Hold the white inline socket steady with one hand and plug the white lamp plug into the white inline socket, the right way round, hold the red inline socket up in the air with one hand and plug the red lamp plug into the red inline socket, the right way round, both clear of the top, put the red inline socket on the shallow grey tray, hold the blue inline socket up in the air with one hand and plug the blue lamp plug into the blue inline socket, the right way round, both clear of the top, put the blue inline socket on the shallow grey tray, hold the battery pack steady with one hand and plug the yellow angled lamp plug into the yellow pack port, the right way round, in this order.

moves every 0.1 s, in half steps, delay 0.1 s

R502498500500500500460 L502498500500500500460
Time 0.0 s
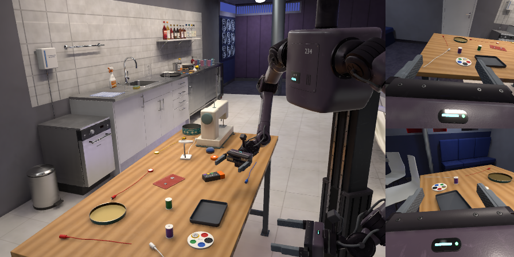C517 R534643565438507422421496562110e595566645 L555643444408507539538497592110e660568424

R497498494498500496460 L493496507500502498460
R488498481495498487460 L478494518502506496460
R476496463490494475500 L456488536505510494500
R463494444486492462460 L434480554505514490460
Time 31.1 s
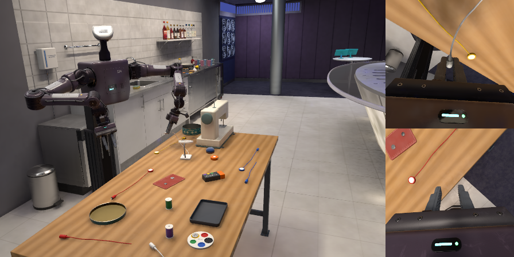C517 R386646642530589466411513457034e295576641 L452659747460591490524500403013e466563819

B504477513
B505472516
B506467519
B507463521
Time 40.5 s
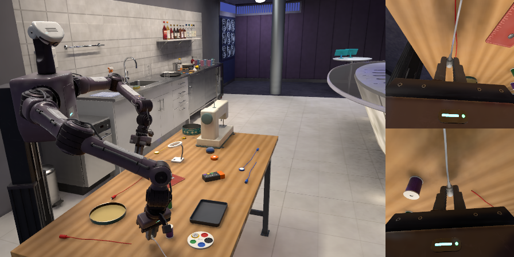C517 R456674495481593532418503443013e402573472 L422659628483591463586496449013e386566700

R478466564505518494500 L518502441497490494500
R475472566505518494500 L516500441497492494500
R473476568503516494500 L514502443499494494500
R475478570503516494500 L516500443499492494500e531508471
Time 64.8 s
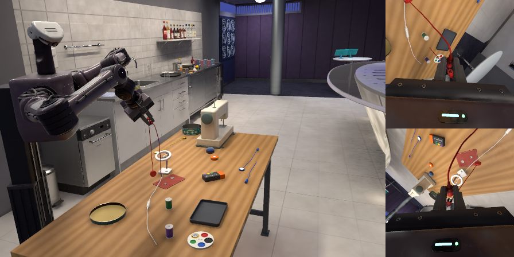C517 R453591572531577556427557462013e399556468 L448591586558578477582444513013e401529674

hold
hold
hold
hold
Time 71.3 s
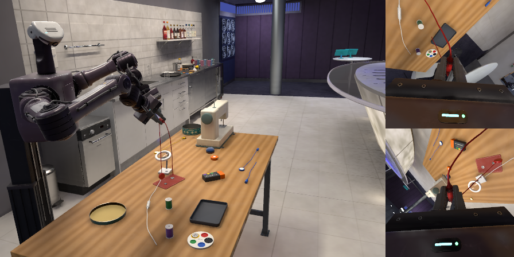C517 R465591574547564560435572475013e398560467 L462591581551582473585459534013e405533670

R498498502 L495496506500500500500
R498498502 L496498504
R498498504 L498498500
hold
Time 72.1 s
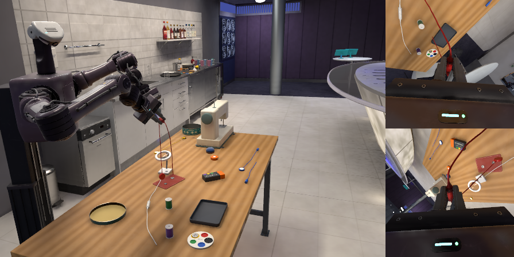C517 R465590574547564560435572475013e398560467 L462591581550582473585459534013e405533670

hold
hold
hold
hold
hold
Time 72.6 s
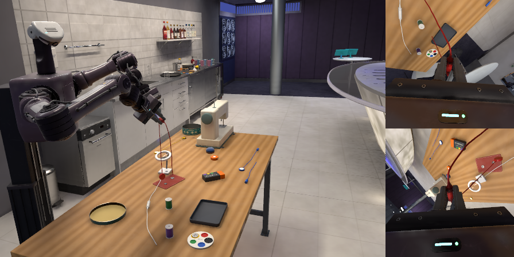C517 R465590574547564560435572475013e398560467 L462591581550582473585459534013e405533670

hold
hold
L498498500498500498517
hold
hold
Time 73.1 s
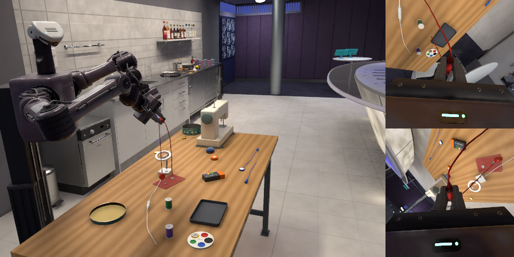C517 R465590574547564560435572475013e398560467 L462591581551582473584459534013e405533670

hold
hold
hold
L494496503
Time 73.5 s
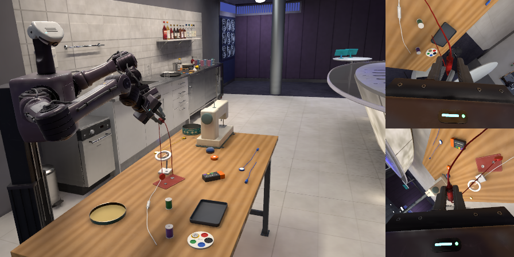C517 R465590574547564561435572475013e398560467 L462591581551582473584459534030e405533670

R500498502502502500500 L487486507
R506500501502508500500 L481472510
R518500500500518502500 L477464514
R530500499502528504500 L477464514
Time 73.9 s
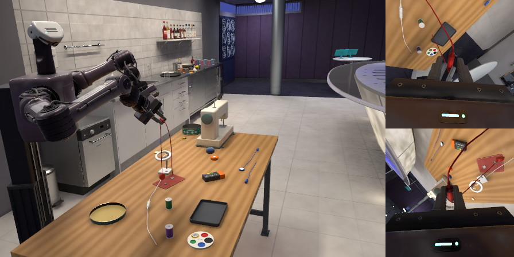C517 R467591574550564558433571480013e400560468 L459586582551582473584458534030e403531672

R545502496503540506500 L483472510e485478507
R557504494505550509500e544488541 L489480507e486476503
R559504494507554509500 L491486505e488480501
R559504494511552509500 L491488505e492486501
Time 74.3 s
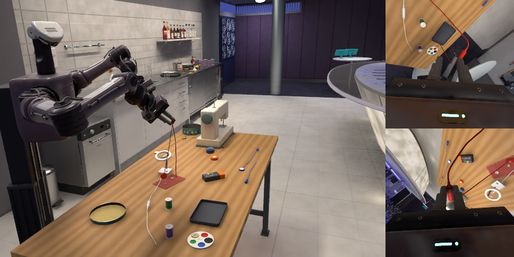C517 R479592572564566540426567508013e408558476 L456581584551582473584458534030e400526673

R559504494515552510500 L491490505
R559504494517552510500 L492492503
R557508494519550508500
R557510496523550508500 L496494504
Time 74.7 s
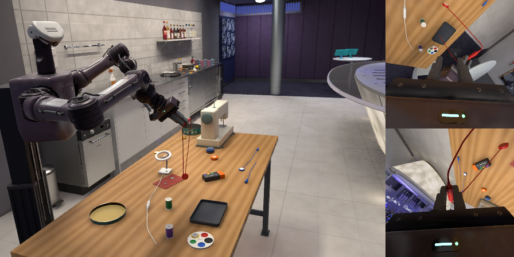C517 R493594570571567522432557545013e416558486 L455579585551582473584459534030e399525674

R555514495527550511500 L494494501
R553518495527548511500 L494494501
R549524497529546511500
R543530496529546513500 L496494502
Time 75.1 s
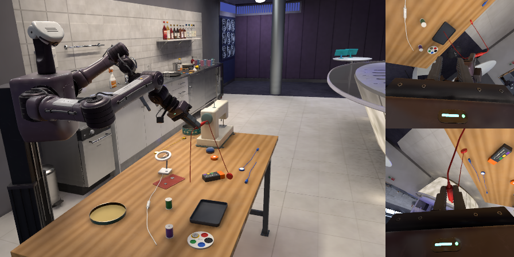C517 R506598569571570510451538579013e422560497 L455579585551582473584458534030e399524674

R532538497529544513500 L494494501
R524542498529544513500e517516536 L494496503
R519548496531544513500 L494496501e494494501
R511554493529544513500 L496494502e492488499
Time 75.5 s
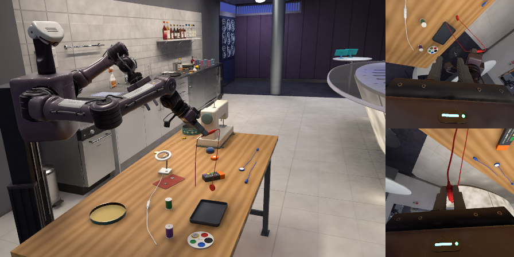C517 R513608568565576503480514597013e425564505 L454578585551582473584459534030e398523674

R503560486527542513500 L496496502e492488499
R496566480523538512500 L494496501e494490499
R489574469517530514500 L494496501
R484580458509520513500 L494494501
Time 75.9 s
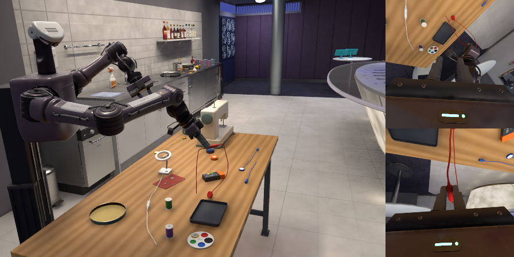C517 R513624564557582499508496600013e425571507 L454577585551582473584459534030e396521674

R481580448503510512500 L494496501
R478580440499504512500 L494496501
R474578435497500512500 L494494501
R474576435497500512500 L494494501
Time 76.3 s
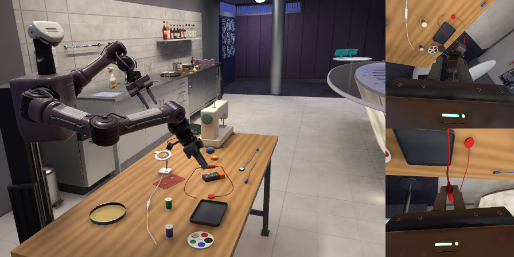C517 R509642551549587496513497599013e421579500 L453576586551582473584459534030e395520675

R478574436499500510500e484516474 L494496503
R482574438499500510500 L496496504
R484574440499500508500 L496494504
R489578449499500506500 L494494503
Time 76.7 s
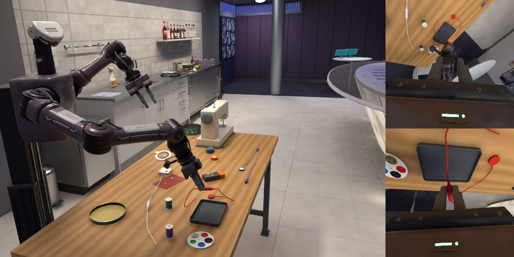C517 R505660537542591495514499599013e417583494 L453575586551582473584459534030e395520675

R492582459498500504500 L492494503
R495576473 L494494503
R497556486500500500500
R496538496 L496496504
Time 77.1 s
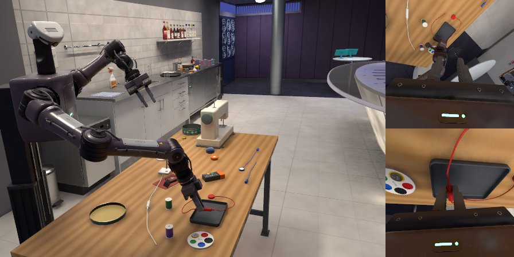C517 R504676529540592495514500599013e415589495 L452575586551582473584459534030e395520676

R496526500
R496518502
R496512502
R498504502
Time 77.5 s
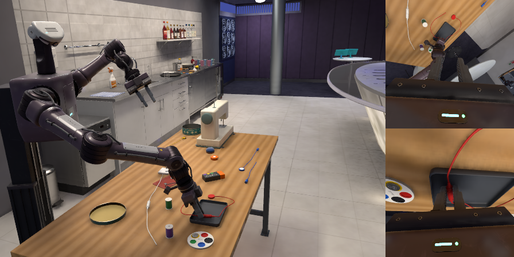C517 R504681529540592495514500599013e415591497 L452574586551582473584459534030e394520676

hold
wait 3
R498498500500500500517
hold
R498498502
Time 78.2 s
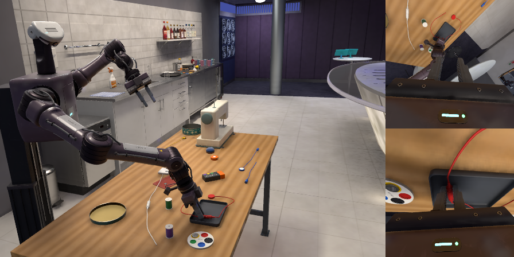C517 R504682529540592495514500599013e415591497 L452574586551582473584459534030e394520676

hold
hold
hold
R494492501 L499502506502504500504
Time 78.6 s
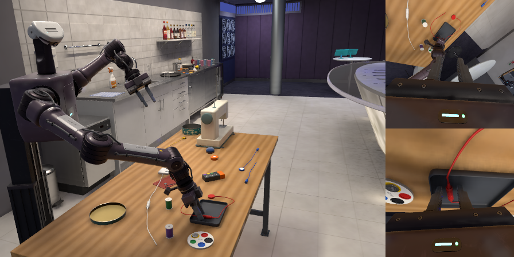C517 R504682529540592495514500599030e415591497 L452574586551582473584459534030e394520676

R488478501500498500500e503488492 L504514520506512497500
R480460502498494502500 L510526539513520491500
R467440505496484504500 L516540558519528488500
R456430502491472507500 L518548566523530488500
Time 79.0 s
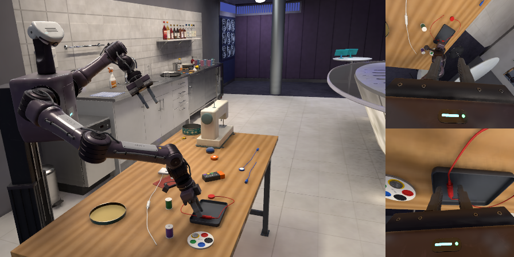C517 R501676530539592495510501600030e413587491 L454579592551582473586453521034e393524682

R450436497487460511500 L510546561521528488500
R448446495485452513500 L506544557521526490500e481520534
R444454492482448514500 L504550563525528490500e479520532
R441460490481446512500 L501556568529532489500e476526536
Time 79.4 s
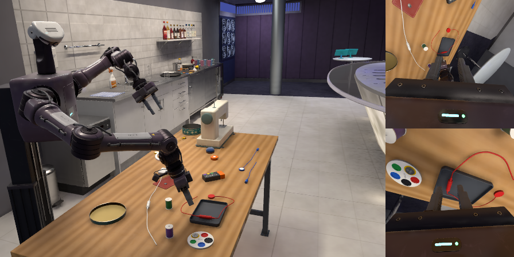C517 R491662529533594498478510597030e411580483 L457590606552582476583445493034e388529690

R437464488479444510500 L494564576531534489500e474530538
R433468485479444508500 L488568581533534491500
R431470483478444504500 L480570582535534493500
R430472481478444502500 L474572580537536494500
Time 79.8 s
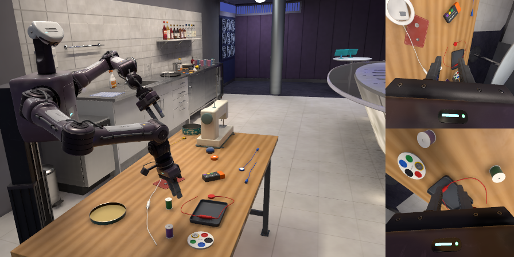C517 R477655526529596495439522576030e405574475 L456605623553583482572445458034e381536699

R430472481478446500500 L468570579539536496500
R432476481478446498500e467478467 L460570580540536498500e465526527
R434478481478446496500 L454568582542538500500e461522524
R437476484480446494500 L448564579542538504500
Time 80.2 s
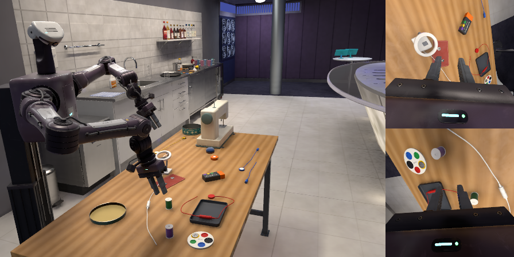C517 R462649522533594492414533539030e396569466 L449621641552585493554461425034e372542706

R439476484481448492500 L440564578541538508500e457542526
R443478486483452490500 L436562578541538510500e451550525
R447478489487460491500 L430556575541538510500e450546521
R455480491491472493500 L435544564537536512500e450542517
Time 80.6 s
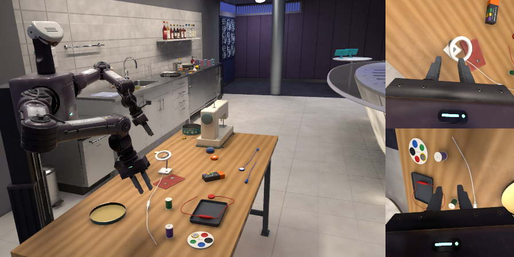C517 R449644519542591493409542499030e382566459 L436635659546588506530491405034e360552712

R469486493496486498500 L451530545527526511500
R482494494500496500500 L471520529518516506500
R494498497500498500500 L489508513
hold
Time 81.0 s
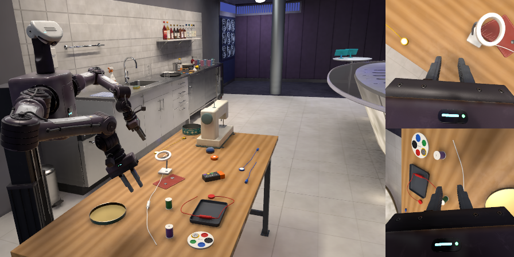C517 R443641517545589495411544488030e377564456 L427642668543589515513510401034e353557714

hold
R496498500
hold
hold
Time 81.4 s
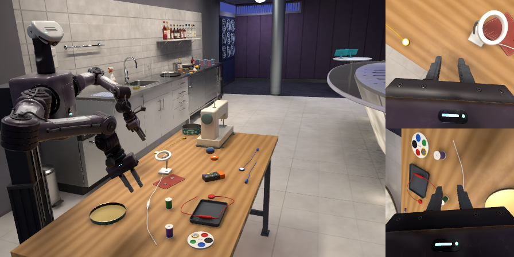C517 R443641517545589495411544488030e377563456 L427641668543589515513510401034e353557714

R498500498
R498500498 L498498498
hold
hold
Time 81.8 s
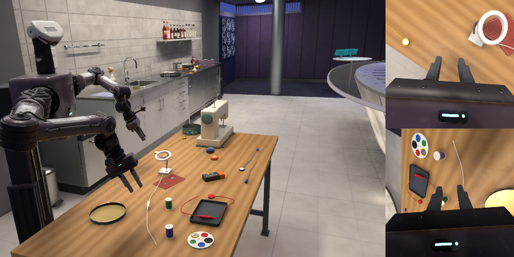C517 R443641517545589495411544488030e377563456 L427641668543589515513510401034e353556714

hold
B499502499
B498506497
B497512494
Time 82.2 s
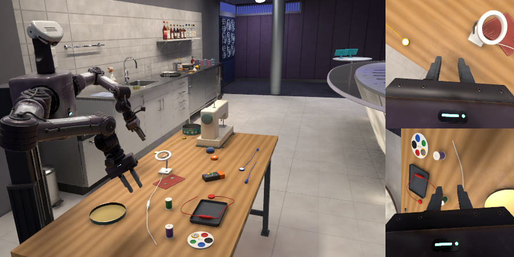C517 R442642517544589495411544488030e376563457 L427641668543589515512510401034e353556715

B495517491
B493522489
B492527487
B490532484
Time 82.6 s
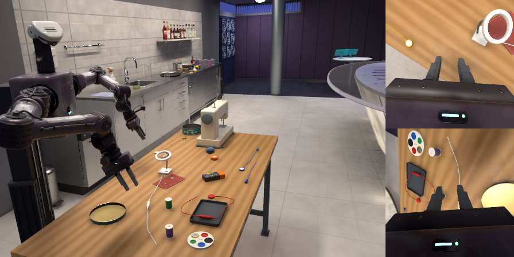C517 R436642523544589493411544491030e368563465 L426641674543589513509510401034e354557723

R498498502 B489536482
B488540480
B487544477
B486548475
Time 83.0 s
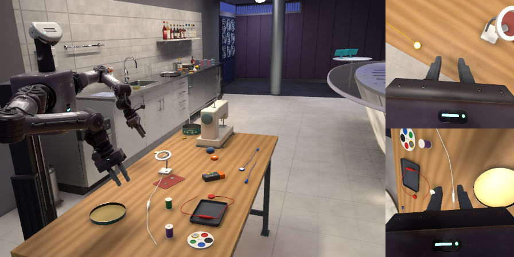C517 R425642533544589491410544497030e353563480 L425641685544589510503510401034e356557739

B485552474
B484555472
B483558471
B483561470
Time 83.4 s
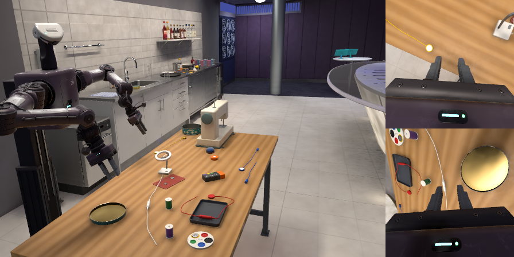C517 R411642549543589487410544505030e335563502 L424641700545589507494510401034e360556760

B482563468
B482564467
B482565467
B481567466
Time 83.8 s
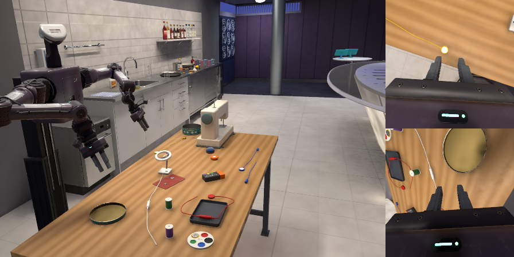C517 R397641569541589482411544514030e317563530 L425641718545589502484510402034e368556784

B481568465
B481568466
B481568466
B481567466
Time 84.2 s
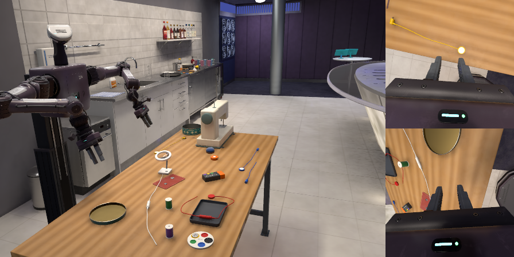C517 R384641592539589478413544523030e300563562 L428641737545589497474510404034e378556808

B481566466
B481564467
B482563468
B483561470
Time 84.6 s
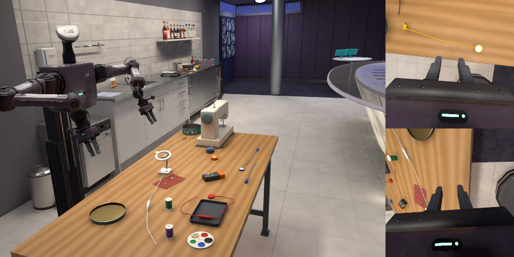C517 R374641615537589474416544532030e287563593 L433641755545589492464510407034e391556830

B483558471
B484555472
B485553473
B486549475
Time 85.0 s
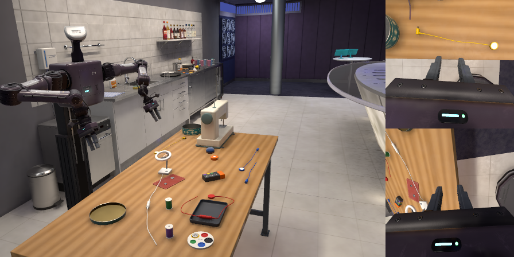C517 R368641636534589471419544540030e279563622 L439641770544589488456510411034e403556848

B487544477
B488540480
B489537482
B490532484
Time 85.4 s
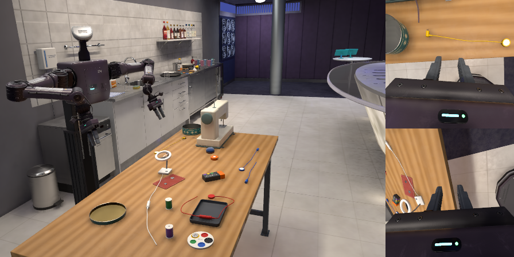C517 R364641651532589469422544545030e275563643 L444641780543589486450510414034e413556861

B492527486
B493522488
B495517491
B496512494
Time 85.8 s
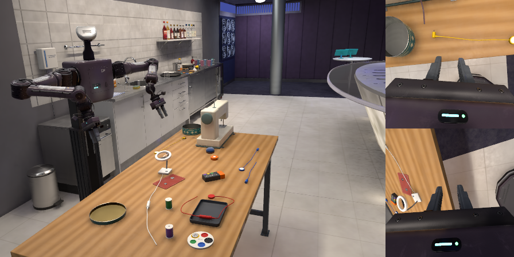C517 R362641660531589467424544548030e273563655 L447641786542589484447510416034e419556868

B498507496
B499503498
B499504498
B497508496
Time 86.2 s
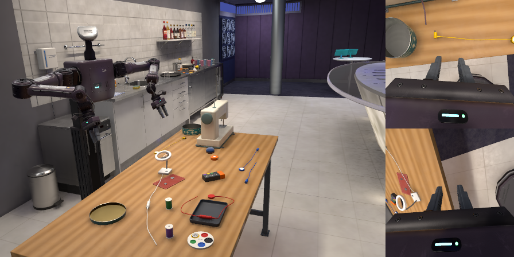C517 R362642661531589467424544548030e273563658 L447641786542589484446510416034e421556869

B496513493
B494519491
B493524488
B491528485
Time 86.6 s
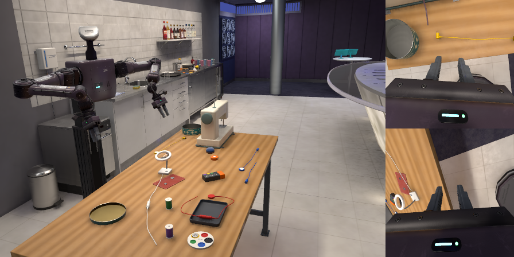C517 R361642668530589467426544551030e271563667 L449641791542589483444510418034e426557875

B490533483
B489537481
B488541479
B486545477
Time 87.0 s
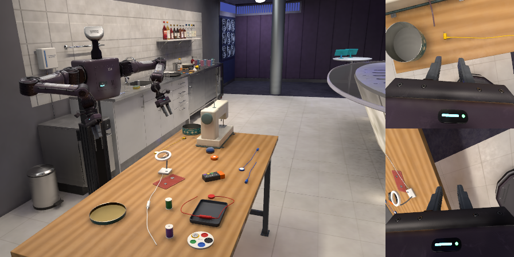C517 R359642682528589465429544555030e270563686 L455641799541589480439510421034e436556884

B485549474
B485553472
B484556471
B483558470
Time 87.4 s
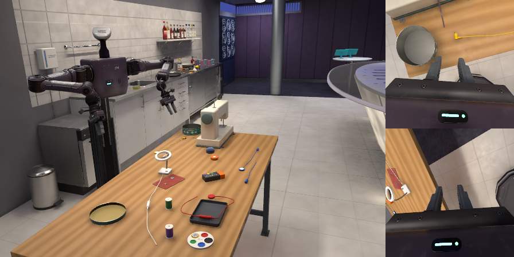C517 R358641702525589463434544561030e270563714 L464641811539589477433510427034e452556897

B483560469
B482563468
B481565467
B481566466
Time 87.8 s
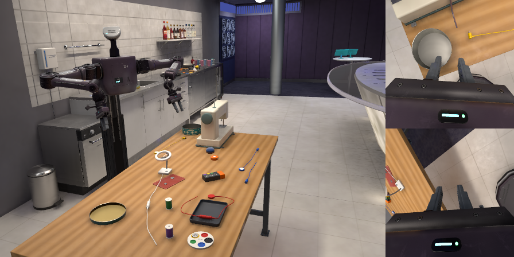C517 R359642726521589460440544567030e273563746 L475641823536589473426510434034e473556910

B481567465
B481567465
B481567465
B481567465
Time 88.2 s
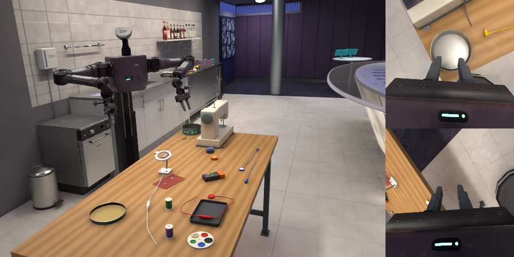C517 R364641751516589458448544573030e279563781 L490641836533589469419510443034e496556922

B481567466
B481566466
B482564467
B482562468
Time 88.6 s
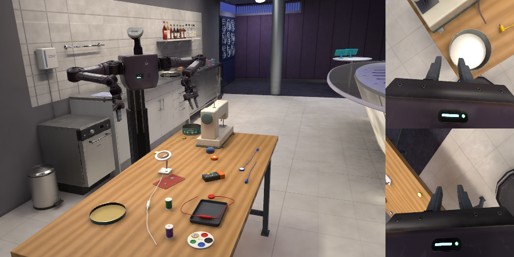C517 R370641776512589457456544578030e290563814 L505641846529589466413510452034e520556931

B483559469
B484557470
B484555472
B485551473
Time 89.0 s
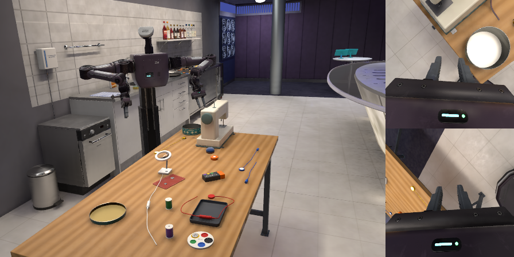C517 R378641796508589456463544582030e302563842 L519641854526589463409510460034e542556937

B486548475
B487544477
B488540479
B489536481
